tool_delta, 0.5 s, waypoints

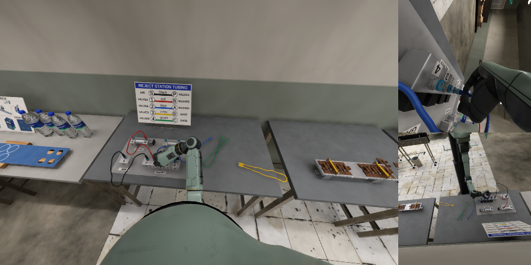R -253 710 441, -69 53 49, -58 -1 -82, 0, tips 22 42 128, 25 67 130, 8 54 76, -14 52 67. Base. Head -15 48. Camera 799, 0 74 67, 100 0 0

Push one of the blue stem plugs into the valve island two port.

R505499498499503501501t503519490i504482488m500500499r500500501 B500500500
